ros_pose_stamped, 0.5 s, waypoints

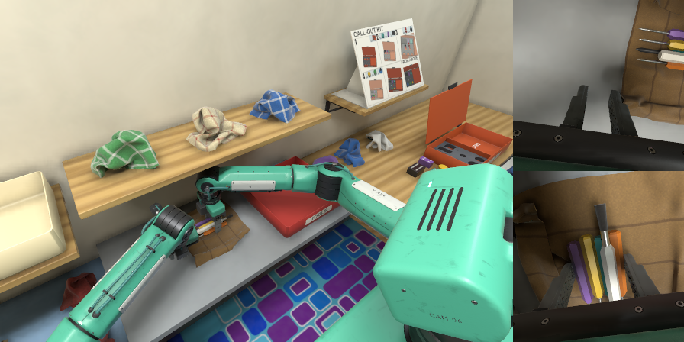R 703 14 860, 8 0 -100, -100 1 -8, 62. L 619 173 908, 36 -2 -93, -5 -100 0, 27. Base. Camera 65 281 1605, 64 -46 -61, -59 -81 -1
right_pose: {position: {x: 0.7033, y: 0.0144, z: 0.8602}, orientation: {x: -0.705, y: 0.709, z: -0.027, w: 0.027}}
right_gripper: {position: 0.0622}
left_pose: {position: {x: 0.6190, y: 0.1730, z: 0.9081}, orientation: {x: 0.983, y: -0.023, z: 0.184, w: 0.006}}
left_gripper: {position: 0.0271}
base: {forward: 0.0000, left: 0.0000, turn_left: 0.000}

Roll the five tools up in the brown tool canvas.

right_pose: {position: {x: 0.7028, y: 0.0144, z: 0.8610}, orientation: {x: -0.704, y: 0.708, z: -0.039, w: 0.036}}
right_gripper: {position: 0.0602}
left_pose: {position: {x: 0.6192, y: 0.1731, z: 0.9079}, orientation: {x: 0.983, y: -0.023, z: 0.184, w: 0.006}}
base: {forward: -0.0001, left: -0.0001, turn_left: 0.000}
